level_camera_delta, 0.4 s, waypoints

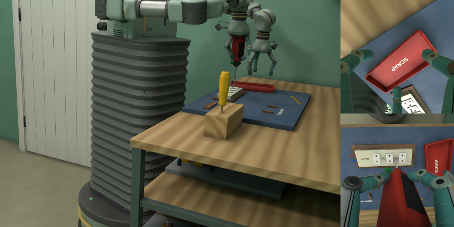R 293 194 1643, 3 100 3, 82 -4 57, 37, tips 0 -22 144, 23 14 146, -28 11 146. L 433 277 1801, 0 100 0, 91 0 -42, 93, tips 0 55 147, 47 -27 147, -47 -27 147. Base. Camera 1180, 2 27 96, 100 -6 0

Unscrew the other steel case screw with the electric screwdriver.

R501500499501470499485t499523487i462484475m539482475 L500500500500500500499t500500500i500500500m500500500 B500500500
